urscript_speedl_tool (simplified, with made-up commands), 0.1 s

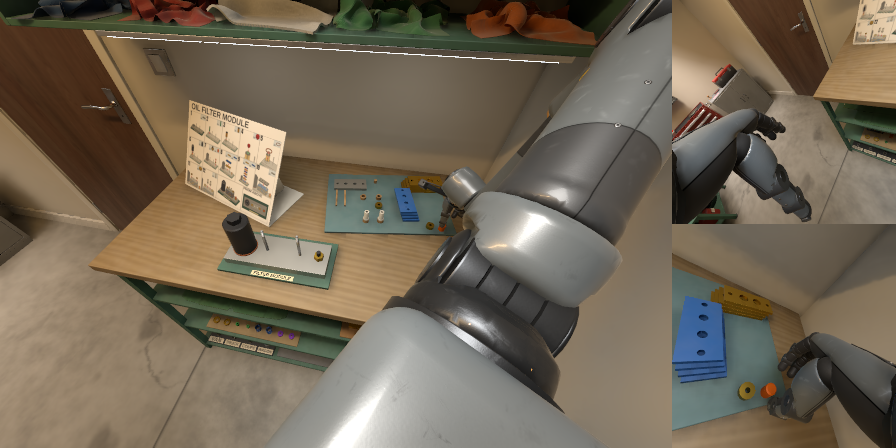R 338 557 527, -1 100 0, 65 0 76, 41, tips 17 18 124, 26 75 124, 6 75 125, -13 40 67. L -548 369 47, 0 100 0, 74 0 -67, 96, tips 17 13 122, 29 -106 123, 6 -107 125, -18 -107 121. Base. Head -48 48. Camera 623, 0 74 67, 100 0 0

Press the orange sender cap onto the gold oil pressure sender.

right: speedl(in_tool([0.011, -0.003, 0.069, 0.00, 0.00, 0.00]), a=5)
right: rq_move(167)
right: set_thumb([0.000, 0.016, 0.000])
right: set_index([-0.002, -0.019, 0.000])
right: set_middle([0.000, -0.024, 0.000])
right: set_ring([0.000, 0.000, 0.000])
left: speedl(in_tool([0.000, 0.000, 0.000, 0.00, 0.00, 0.00]), a=5)
left: rq_move(0)
left: set_thumb([0.000, 0.000, 0.000])
left: set_index([0.000, 0.000, 0.000])
left: set_middle([0.000, 0.000, 0.000])
left: set_ring([0.000, 0.000, 0.000])
set_base([0.000, 0.000, 0.00])
set_head([0.00, 0.00])
